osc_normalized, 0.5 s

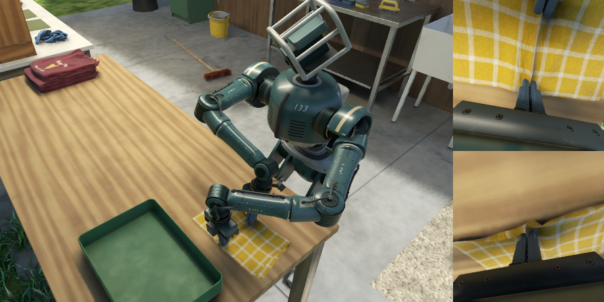R 397 130 16, 27 -1 -96, 0 100 -1, 2. L 520 136 14, -8 1 -100, 0 100 1, 2. Base. Camera 947 667 926, -50 -60 -62, -77 63 0

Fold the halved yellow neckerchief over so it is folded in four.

[-0.002, 0.002, 0.109, 0.000, 0.000, 0.000, 1.00, -0.002, -0.002, 0.114, 0.000, 0.000, 0.000, 1.00, 0.000, 0.000, 0.000]
